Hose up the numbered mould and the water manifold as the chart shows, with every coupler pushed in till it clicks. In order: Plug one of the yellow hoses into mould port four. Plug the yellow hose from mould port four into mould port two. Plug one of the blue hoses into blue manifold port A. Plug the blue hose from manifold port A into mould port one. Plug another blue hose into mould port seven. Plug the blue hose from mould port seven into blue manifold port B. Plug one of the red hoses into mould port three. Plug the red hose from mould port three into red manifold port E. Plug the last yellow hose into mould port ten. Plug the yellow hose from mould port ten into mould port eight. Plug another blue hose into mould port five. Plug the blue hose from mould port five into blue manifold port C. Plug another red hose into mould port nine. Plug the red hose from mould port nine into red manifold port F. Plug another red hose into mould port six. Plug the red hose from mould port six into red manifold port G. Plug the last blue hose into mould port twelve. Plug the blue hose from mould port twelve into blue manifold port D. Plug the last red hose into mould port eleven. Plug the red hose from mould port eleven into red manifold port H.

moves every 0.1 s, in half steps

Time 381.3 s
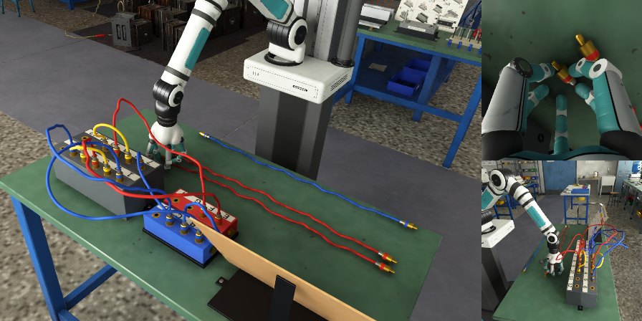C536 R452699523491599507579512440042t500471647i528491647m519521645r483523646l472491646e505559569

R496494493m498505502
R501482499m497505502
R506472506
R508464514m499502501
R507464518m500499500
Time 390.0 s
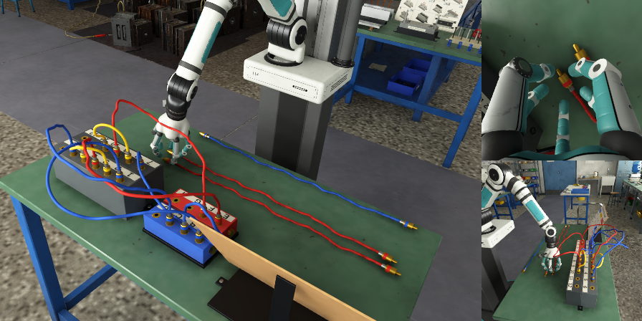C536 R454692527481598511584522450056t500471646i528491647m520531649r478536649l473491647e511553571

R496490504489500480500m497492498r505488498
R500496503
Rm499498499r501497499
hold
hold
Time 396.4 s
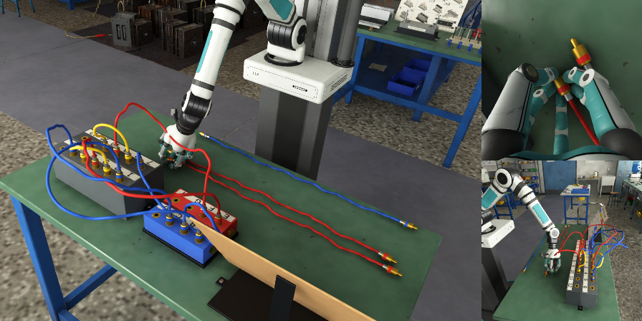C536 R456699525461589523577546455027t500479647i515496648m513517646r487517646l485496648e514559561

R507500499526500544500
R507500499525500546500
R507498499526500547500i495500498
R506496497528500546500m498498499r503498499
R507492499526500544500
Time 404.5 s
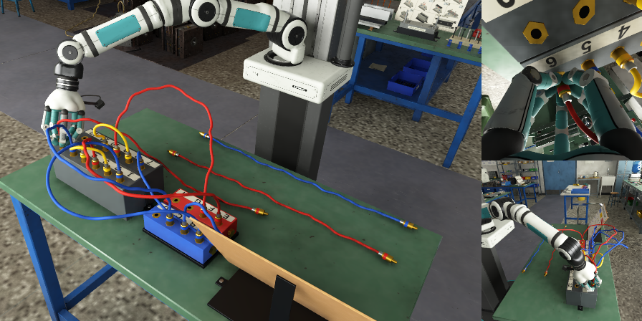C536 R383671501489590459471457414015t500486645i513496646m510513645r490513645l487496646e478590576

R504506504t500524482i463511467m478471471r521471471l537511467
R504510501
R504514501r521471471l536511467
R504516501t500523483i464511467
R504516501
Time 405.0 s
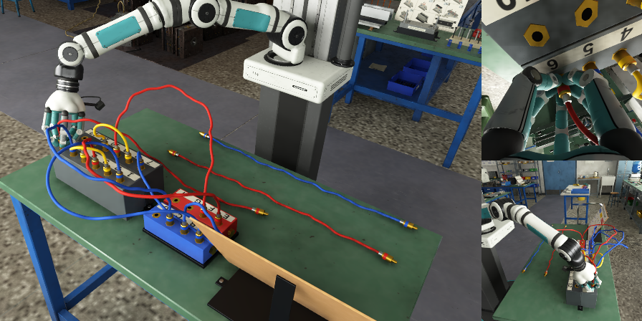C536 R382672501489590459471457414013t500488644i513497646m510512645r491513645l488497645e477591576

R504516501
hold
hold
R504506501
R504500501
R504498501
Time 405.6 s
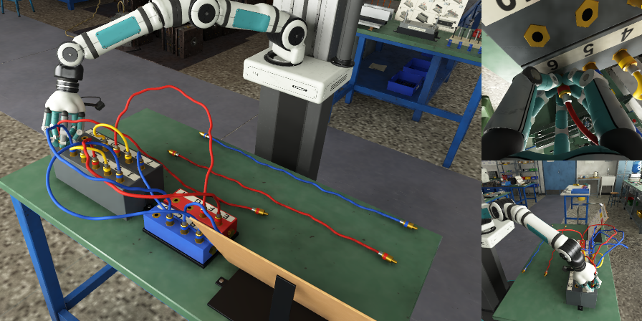C536 R382672501490591459471458414013t500488644i513496646m510512645r491512645l488497645e477591576

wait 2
Rt500520486i467510472m480474475r519474475l533510472
Rt500509494i481506486m488485488r511485488l519505486
Rt500496501i501499498m498500499r501499499l499499498
Rt500491503i508497501m503506502r496505502l492497501
Rt500490503i509497501m503506502r496506502l491497501
Rt500491503i508497502m502506502r496506502l491497502
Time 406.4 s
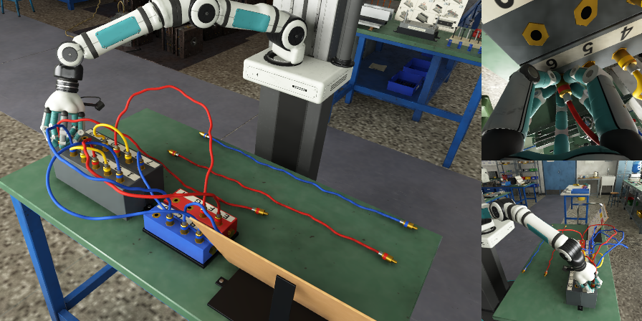C536 R382672501489590459471457414022t500483645i519494646m513516646r488516646l482494646e477591576

Rt500491503i503499501r498503501l496499501
Rt500491503m501504501r500501500l499500500
R506500503t500490504i499500500r501499500l501500500
R507496504t500490504
R507494504t500490504m500501500l501500500
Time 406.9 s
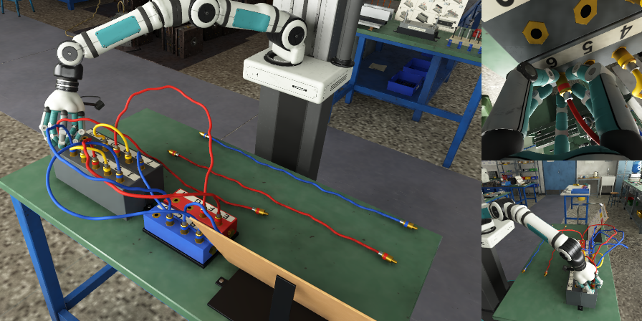C536 R382671501489590459471457414029t500479645i522493647m514520647r487518647l478493647e478590576

Rt500491504
Rm499500499
hold
Rt500494503m499500500
Rt500502501i496501500m498497500r502497500l503501500
Rt500505500i495502500m498496500r503495500l505502500
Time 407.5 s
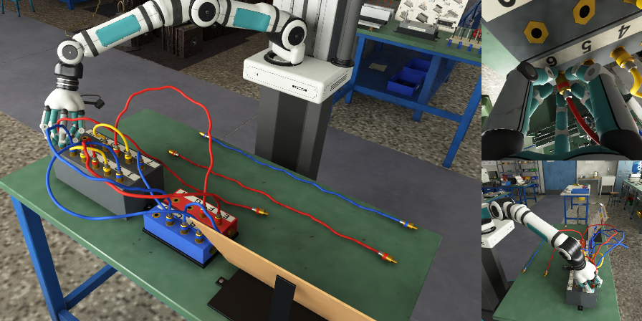C536 R382671501489591459471458414027t500478647i520493647m512517647r488517647l480493647e478590576

Rt500506500i495502500m497496500r503495500
Rt500507500i494502500m497496500r504495500l505502500
Rt500506500i494502500m499500500r501499500l505502500
Rt500506499i494502499r501500499l505502500
Rt500501499i499501499l506502500
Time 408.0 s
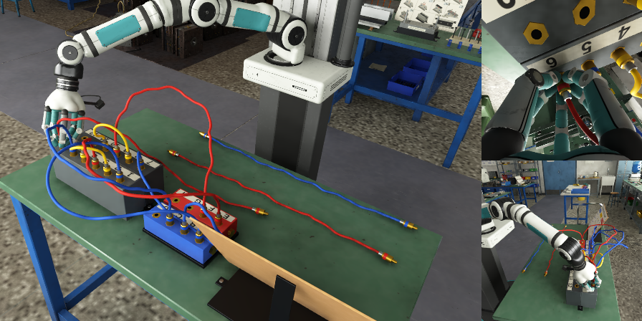C536 R383671501489591459471458414019t500485648i514496648m511516647r489515648l486496648e478590576

Rt500508495i490503494m494491495r507490494l509502495
Rt500519488i475508483m485478484r517477483l523507483
Rt500524485i468510476m481473478r520472477l529509476
Rt500522486l528509478
Rt500524483i467511473m480473475r521472473l530510474
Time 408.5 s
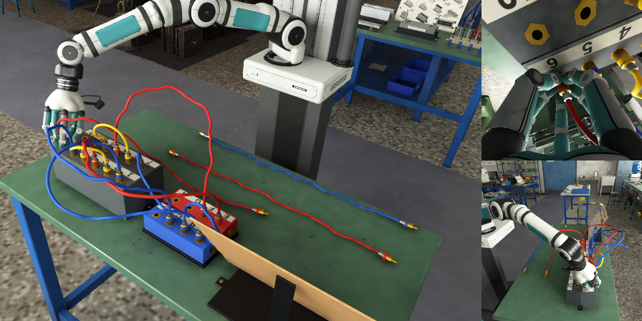C536 R383671501490591459471458414014t500487646i513496647m510513646r491512647l488496646e478590576

Rt500527481i464511469m478471471r523469469l533511470
Rt500529478i461512465m476468467r524467465l536511466
hold
hold
R504498501499500499500
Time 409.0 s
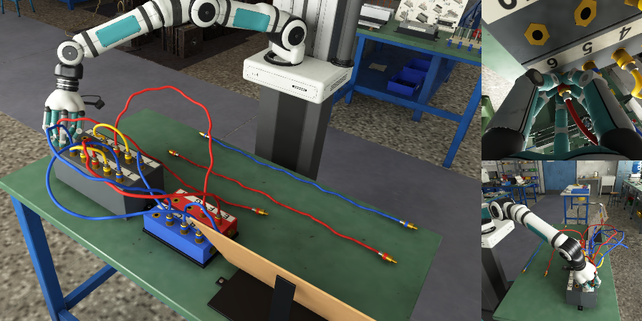C536 R383671501490591459471458414013t500488646i513496646m510513646r491512647l488496646e478590576

R504500501
R504502501
R504508501
R504516501
R504518501
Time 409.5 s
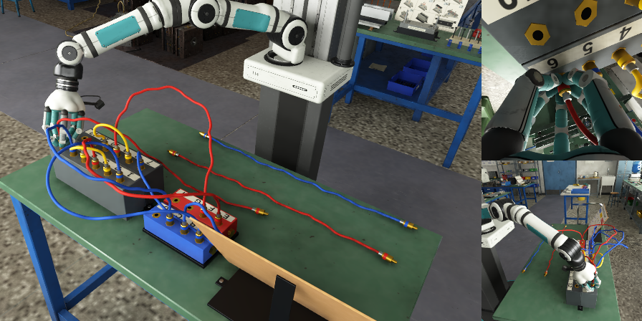C536 R382672501490590459471458414013t500488646i513497646m510513646r491512647l489497646e477591576

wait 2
R504508501
R506498500
hold
R504498501
hold
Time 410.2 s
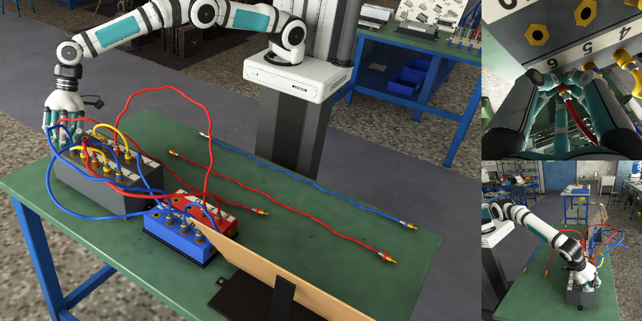C536 R382671501491591459471458414013t500488646i513496646m510513646r491512647l488496646e477591576

hold
Rt500525482i465511470m479471472r523470470l533510471
Rt500512491i480506485m487483486r514483485l518506486
Rt500496499i500499497m498498498r501499497l498499498
Rt500491501i508497500m503505501r497506500l491497501
Rt500490501i509497500r496507500l490497501
Rt500492502i508498501m503505501r497507501l491498502
Rt500495501i503499501m502504500r498503501l497499501
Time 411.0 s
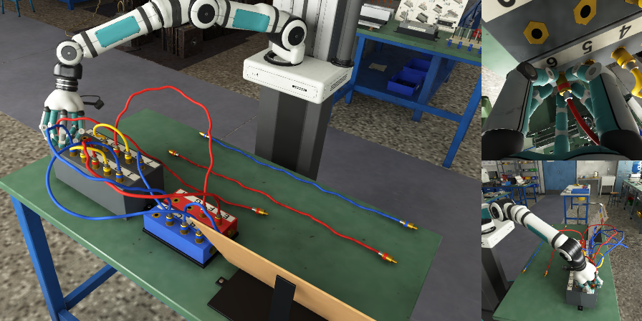C536 R382671501490591459471458414028t500479646i522493646m513517647r487518646l478493647e477591576

hold
R507496502506508497500t500496502r500499500l501500500
R508492500516522493500m500502500r501499500
R510490499520528495500
R510488499518524496500
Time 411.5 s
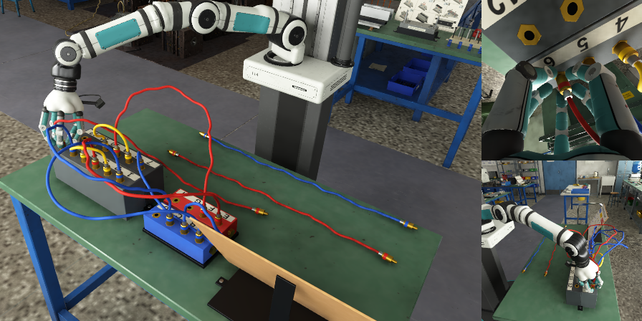C536 R382671501488595470457468416031t500476647i522493647m514518646r487518647l479493647e478594574

R510488499514520497500t500501500m499501501
R511492500511516497500t500502499
R534544517513510487500e495652483
R517496509503504500500
Rt500499501m499501500
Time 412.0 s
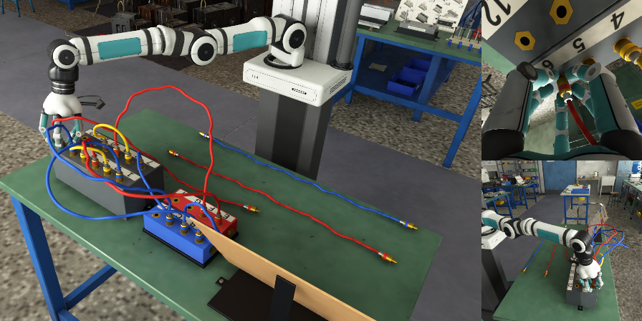C536 R382669500488597479448476418028t500479646i521493647m513518647r487518647l479493647e477618570

hold
Rm499501500
hold
hold
hold
Rt500503500i497501500m498497500r502497500l503501500
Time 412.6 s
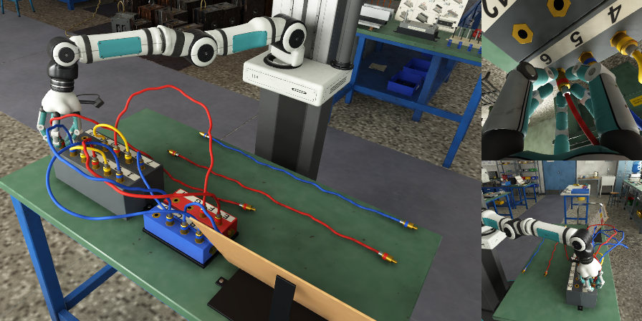C536 R382669500488597478448475418029t500478647i521493647m512519647r487518647l479493647e477619570

Rt500505500i495502500m497495500r503495500l505502500
Rt500505500i495502500m497495500r503495500l505502500
Rt500505500i495502500m497495500r504495500l505502500
Rt500505500i495502500m500499500r504495500l505502500
Rt500500499i499500499m500500499r504495499l506502499
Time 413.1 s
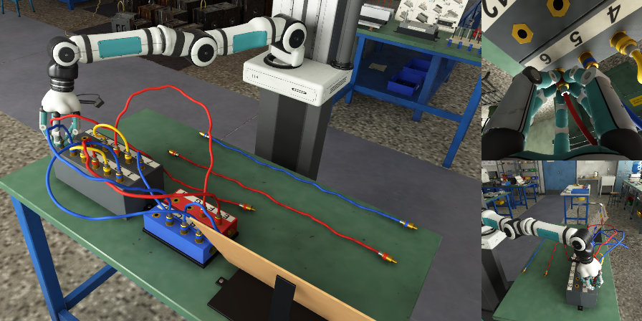C536 R382669500488597478449475418017t500483647i516495648m510514648r491513648l485495647e477619570

Rt500500499r501498499l506502499
Rt500507497i491503496m494492496r506492495l507502496
Rt500518491i476508486m485480486r514480484l521507485
Rt500526483i465511473m478471473r521471471l532510472
Rt500530478i460513465m475467465r524467464l537512465
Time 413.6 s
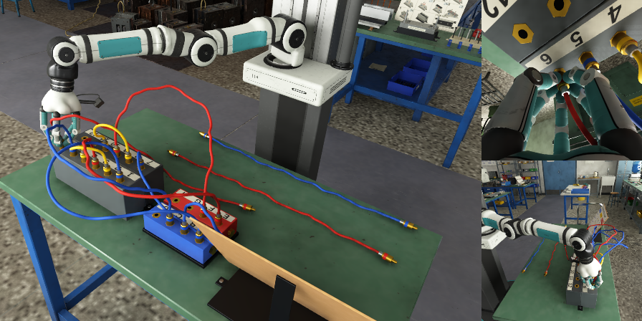C536 R382669500488597479449475418012t500486646i515496647m509512647r492510647l489497646e477619570

Rl536511466
hold
hold
R486432491487500515500e503422500
R513500510493500498500e507406504
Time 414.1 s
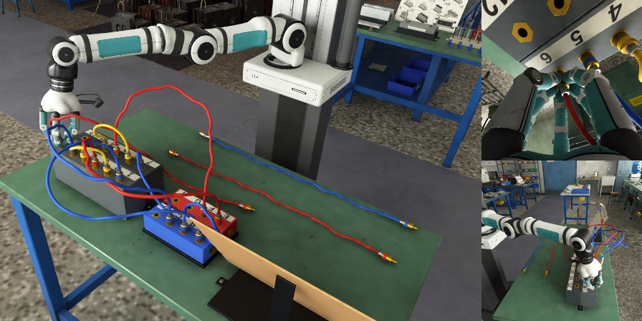C536 R380667499486596477449473418012t500486646i515496647m509512647r492509647l489496646e477613570

R527522519
R524546516
R514514506
R514520506
R513526507
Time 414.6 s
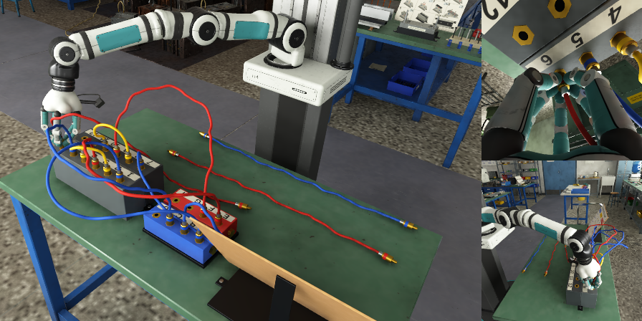C536 R382670501488596475449473419011t500487646i515497646m508513647r491509646l489497645e478603571

R513532507
hold
hold
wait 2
R514516506
R514508506
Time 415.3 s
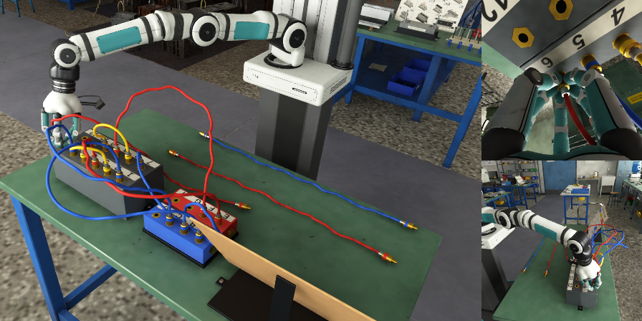C536 R382671501488596475449473419011t500487646i515498646m508513647r491509646l489497645e478603571

R514502506
R514498506
R514496506
R514494506
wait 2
Rt500525482i464510470m479470470r523472469l532511471
Rt500512491i479505485m488482485r513485485l517506486
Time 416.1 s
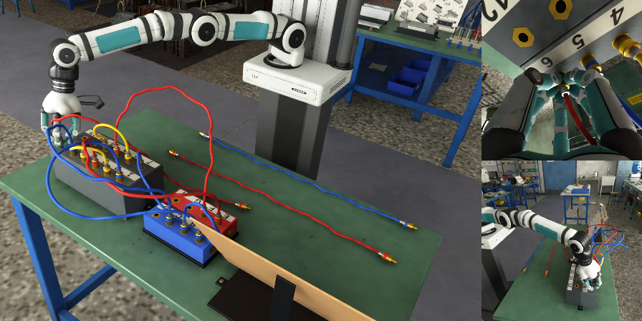C536 R382671501488596476448473419011t500487646i515497647m508513647r491509646l489496645e478603571

Rt500496499i499498497m501499497r500503497l497499498
Rt500490501i507496500m506506500r495510500l489497501
Rt500490502i508496501m507507501r495511501l488497502
Rt500492502i508496501m506507501r495511502l489497502
Rt500498501i503498501m504506501r498504501l496499501
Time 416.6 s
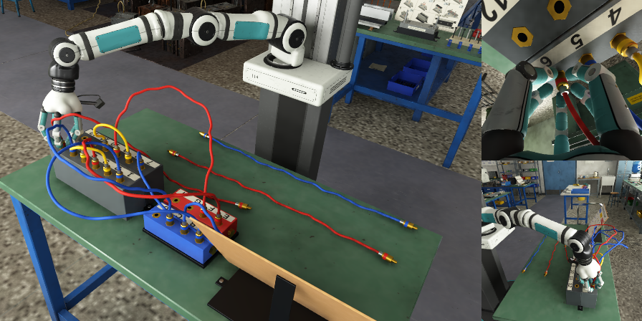C536 R382670501488596476448473419031t500476647i522493647m514518646r486519646l478493646e478603571

hold
Rt500501499i499501500r501498500l502500500
hold
Rm500502500l501500500
Rm499501500
hold
R513484507t500496500i504499500m501504500r497503500l496499500
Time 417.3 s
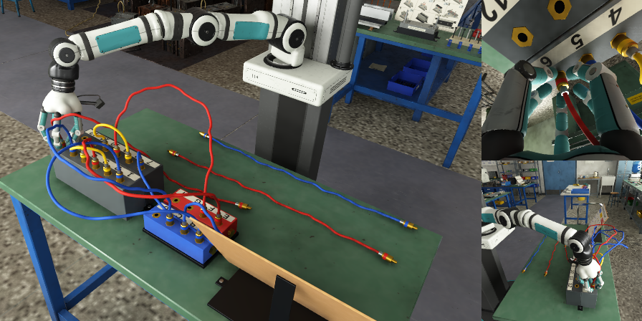C536 R382670501488596476448473419033t500476646i522493647m515521647r486519647l478493647e478603571

R513458510500500503500t500495500i505498500m503506500r497504500l495498500
R515448513497502506500r497504500
R521456522l497499500
R524466527496500504500m501504500
R524474527496500504500
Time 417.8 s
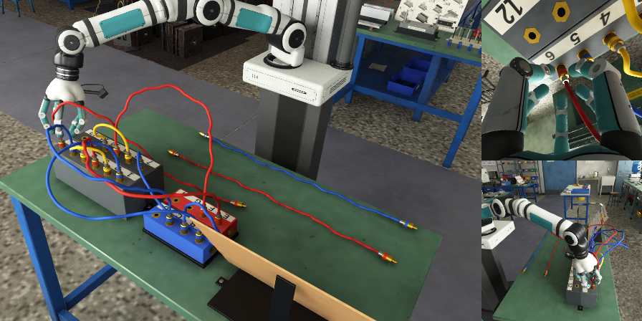C536 R385662504485595474449470420043t500471646i527491647m518525646r483523647l473491647e482585575

R524478530497500506500m501503501
R529486539497500506500m500502501
R537490553496500507500m500501501
R544492560494500508500m499499500
R548494567494500508500m499497500
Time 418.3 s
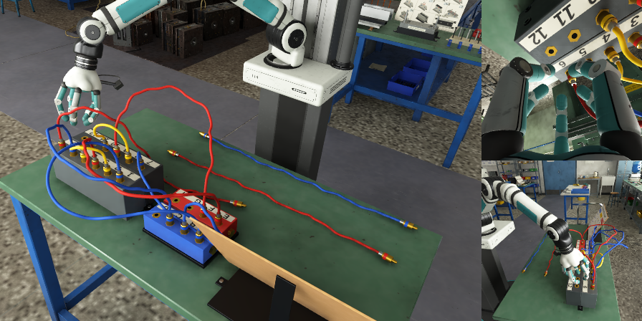C536 R393658515479593470451463421044t500471646i527491647m518527647r483523647l472491647e491564583

R555498574493500510500
R561498583494500511500m499497500
R568498593494500514500
R576500602494500514500
R586502600493504513500
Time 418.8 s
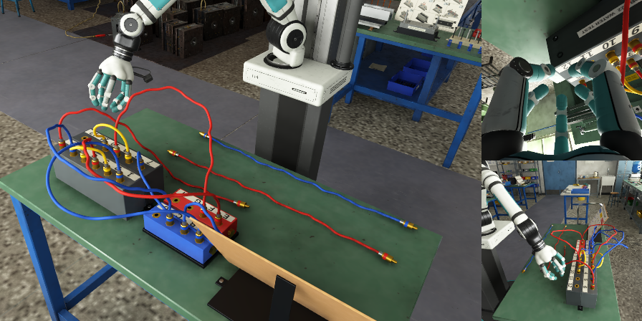C536 R409657538468588464456452424042t500471646i527491647m517523647r483523647l472491647e508545597

R594506585493508507500
R604518527487518496500
R611528465483530483500
R610534427483536474500
R606532417483536471500
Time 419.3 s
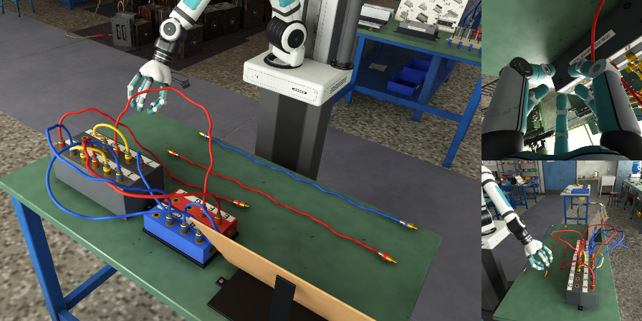C536 R437662539465585461438448441041t500471646i527491647m517523647r483523647l472491647e523537601

R596528424488532470500
R584524432491528470500
R577524436493528473500
R572522442496528473500
R567518443499526473500
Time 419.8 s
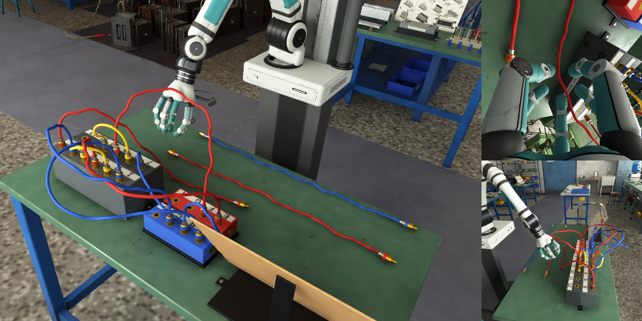C536 R460669520477590463413464466041t500471646i527491647m517523647r483523647l472491647e526538593

R567518443500526472500
R573520440503528472500
R577522436506530472500
R583524428510534470500
R592526422513538468500
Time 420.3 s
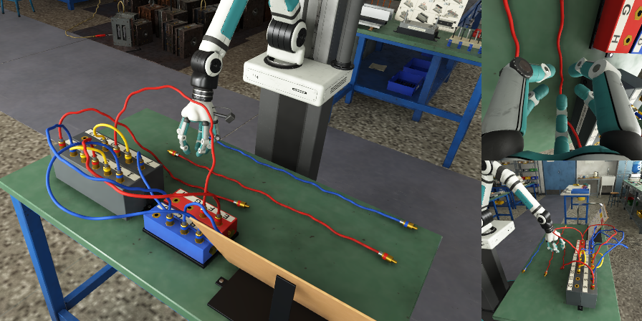C536 R480675502491596473401489491041t500471646i527491647m517523647r483523647l472491647e527542581

R597528417515542469500
R600530414517544472500
R599532415519544476500
R595534422519542479500
R576538437516534485500
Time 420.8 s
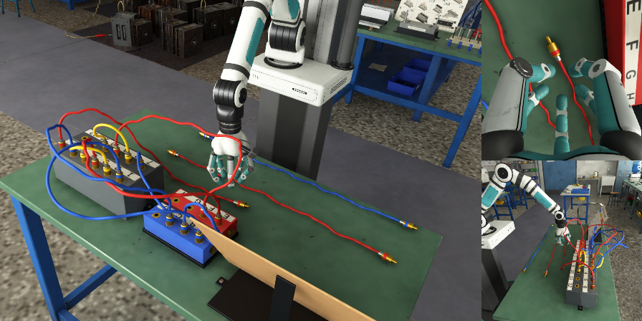C536 R507684480507599490405510531041t500471646i527491647m517523647r483523647l472491647e531554561

R546544461509520492500
R521540485504510496500
R506520497
R500504503
hold
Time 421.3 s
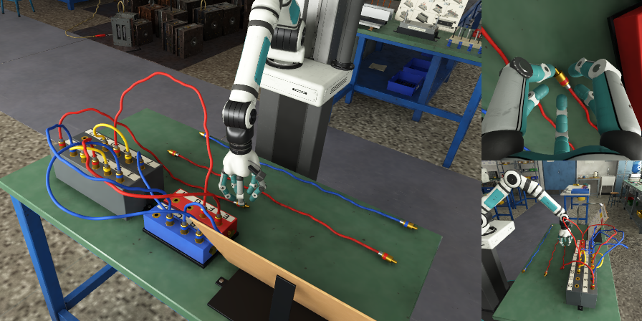C536 R514691474510599494410512541041t500471646i527491647m517523647r483523647l472491647e532561553

hold
hold
hold
R496498504
hold
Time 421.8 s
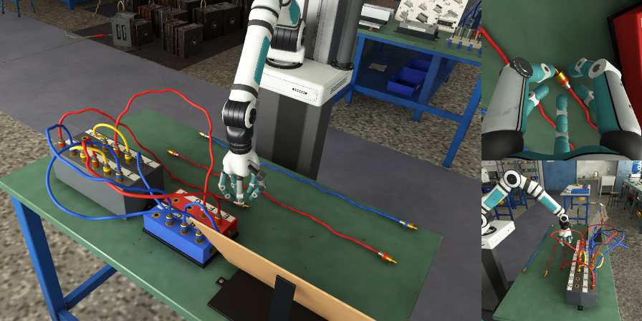C536 R514691474510599494409512541041t500471646i527491647m517523647r483523647l472491647e532561553

hold
R500500503
hold
hold
hold
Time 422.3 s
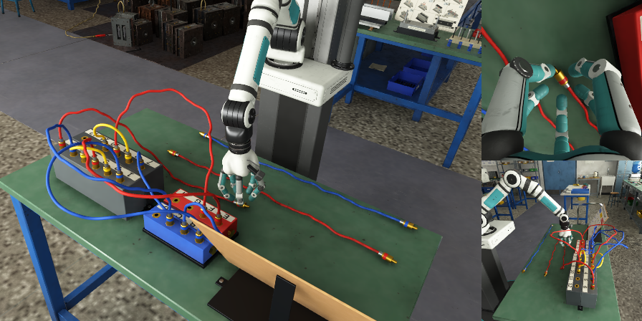C536 R513691474510599494409512541041t500471646i527491647m517523647r483523647l472491647e532561553

hold
hold
hold
hold
R493514513501506499500e488510481
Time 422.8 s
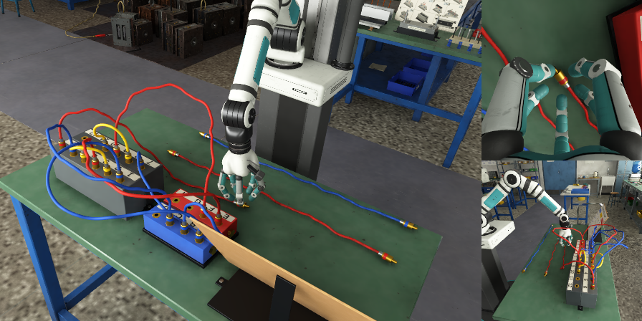C536 R513691474510599494409512541041t500471646i527491647m517523647r483523647l472491647e532561553

R490528521501510499500
R491528517
R497520508
R500510503
R503510503
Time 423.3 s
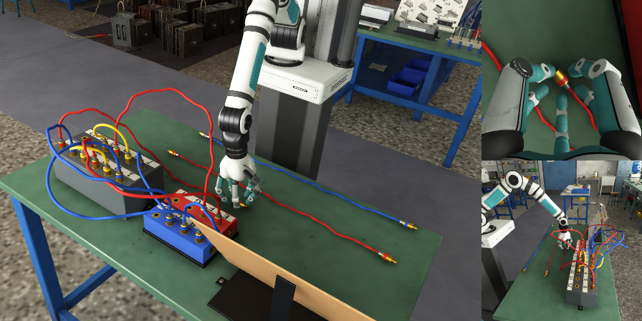C536 R512697477511599494411512545041t500471646i527491647m517523647r483523647l472491647e530562551

R503510503
R501508501
R503506500
R501506501
R501506501
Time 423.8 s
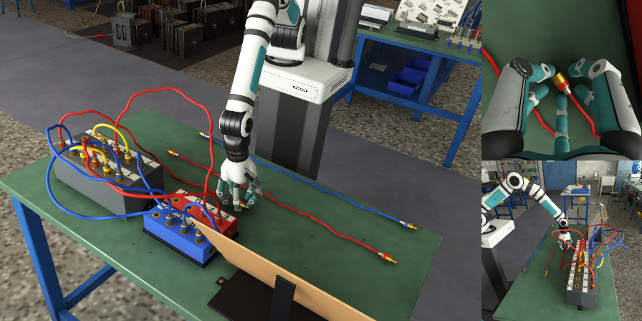C536 R513699476511599494411512545042t500471646i527491647m517523647r483523647l472491647e530564550

Rt500500501
hold
Rt500499501
hold
hold
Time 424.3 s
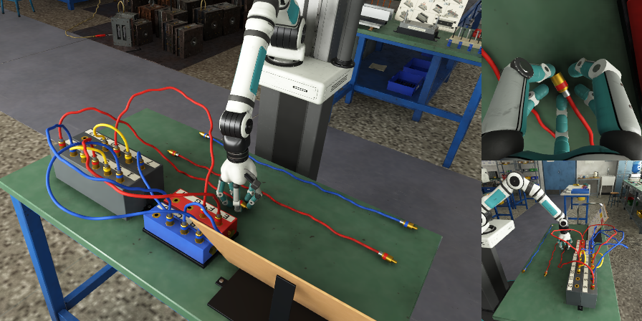C536 R513700476511599494411512545042t500471647i527491647m517523647r483523647l472491647e530564550

hold
Rt500502500i498501500m499498500r501499500l502501500
R500500506500502497500t500505500i495502500m497495500r503496500l505502500
Rt500505500i495502500
R499502504t500501500i494502500m496495500r503496500l505502500
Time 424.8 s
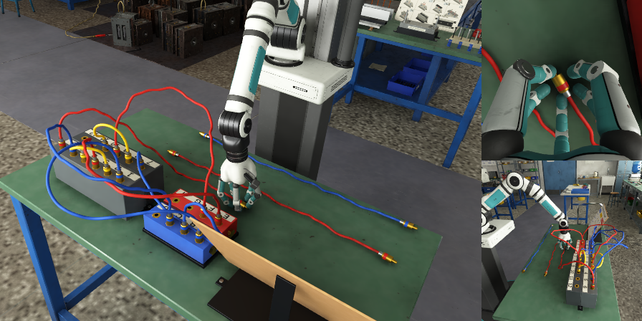C536 R513699476512599494412513546035t500474647i524492647m515520647r485521647l476492647e529564550

R499502504499500499500i494502500m496495500r503496500l505502500
R499500504497500494500t500498500i494502500m496495500r503496500l505502500
R497498506492498486500i494502500m496495500r503496500l505502500
R496498507486498474500i494502500m496495500r501499500l506501500
R493498507482500464500i494502499m499499499l506501500
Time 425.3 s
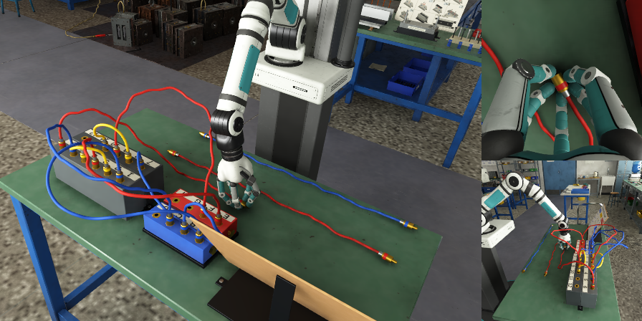C536 R513699477523597489414525544027t500473647i516495647m511514648r488516647l482495647e526564551

R493498507479500459500i494502500l506502500
R494498506478500457500t500503499i496501498m496496497r503497498l503501498
R494498506477500456500i495501497m495494497l504501497
R491498506477500456500
R491498506477500456500i496501497m496495498
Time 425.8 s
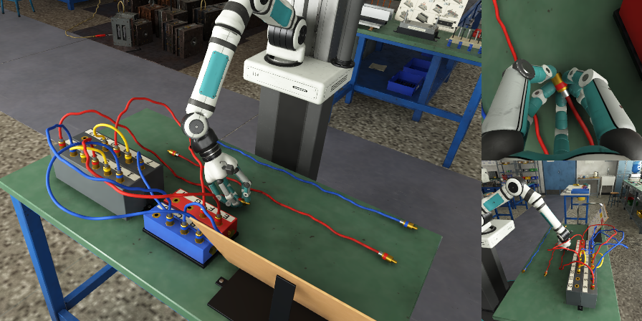C536 R512698477557577471432564535025t500474647i514496647m510513647r488515647l484495647e512571553

R493496507477500456500
R493494507477500456500i497501498r503498499
R493490507477500456500
R494488506479500459500
R497492506486500474500
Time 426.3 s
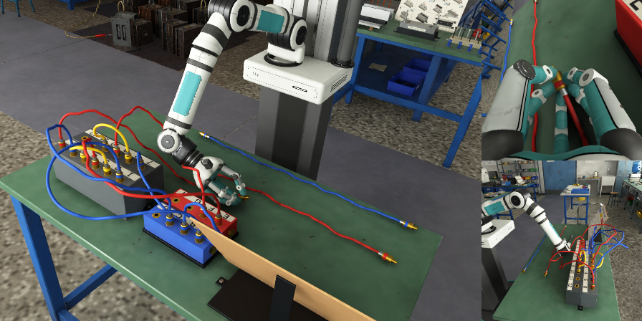C536 R511695477581541459463591519022t500475646i513496646m509511647r489514646l483494647e499587552

hold
hold
R501498501
hold
hold
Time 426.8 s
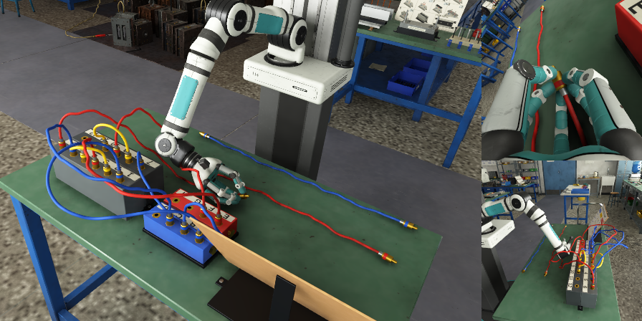C536 R511695477583537458466593517022t500475646i513496646m509511647r489514646l483494647e498588552

hold
R501500501
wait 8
Rt500504498i493502496m494493495r505495497l508503495
Rt500507497i488504493m491489492r508491494l513505492
Rt500509496i485505491m490487490r509489492l516506490
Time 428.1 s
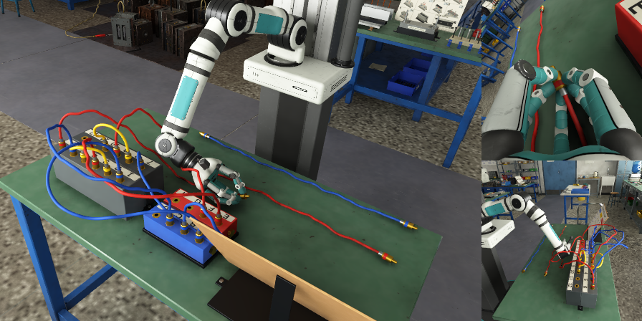C536 R511695477582537458466593517018t500478645i513495646m509510646r490512646l484494647e499589552

Rt500506497m490488491
Rt500504498i485506491l517506490
Rm490489491
R501496504497500503500
R503486503481494518500l517507490
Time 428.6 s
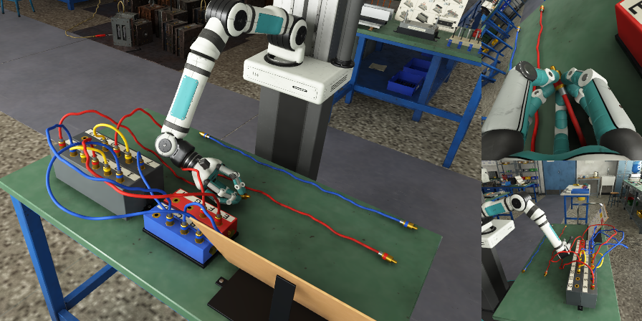C536 R511695477582538457466593516016t500481644i512495646m508509646r490511645l484494647e499588552

R503474503463488536500
R501466504453482552500t500503499i485507490r509491493
R501462504448480559500m489489492
R500462503448476561500
R499464504451474562500
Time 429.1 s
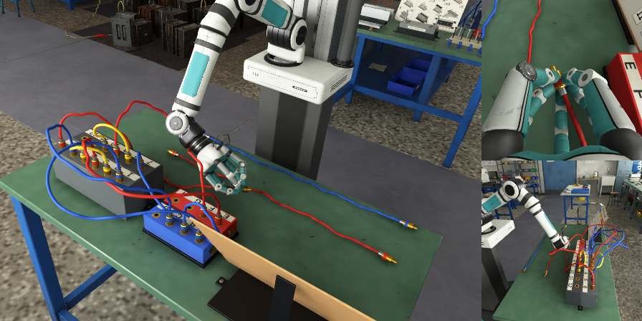C536 R511687477568554450429565472016t500481644i512495646m508509646r490511645l484494647e506570558

R496466504455470563500
R493466504457468564500
R487468504458468566500
R483470505461466566500
R479472507465464567500
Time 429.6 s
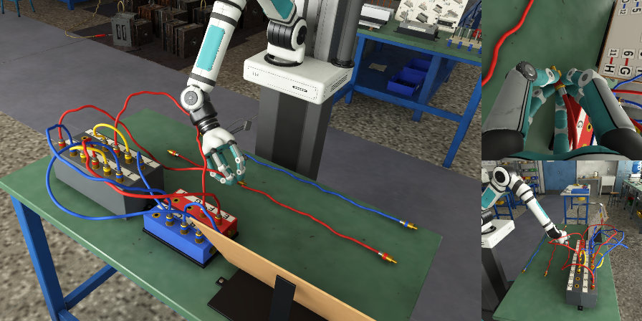C536 R507679477547567442423498436015t500481644i512495646m508509646r490511645l484494647e515555566

R476474504468464567500r509492494l517508490
R473476504472464569500t500502499
R470476504473462570500t500505498i485506491m490488491r509490493l517506490
R465476501478460572500
R459480492482462570500
